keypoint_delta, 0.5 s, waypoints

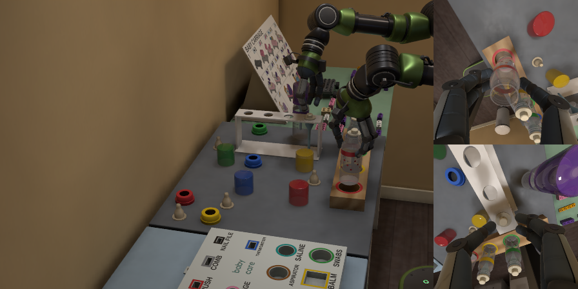R 231 673 1580, 0 100 0, 58 0 81, 32, tips 0 -25 146, 12 24 147, -12 24 147. L 301 686 1325, 0 100 0, -67 0 74, 42, tips 0 30 145, 12 -29 147, -12 -29 146. Base. Camera 831, -2 45 89, 100 5 0

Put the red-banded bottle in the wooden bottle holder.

R500525491498500496503500504t500499500i500500500m500500500 L498533493511501485491500507t500491498i500509498m500509498 B500500500
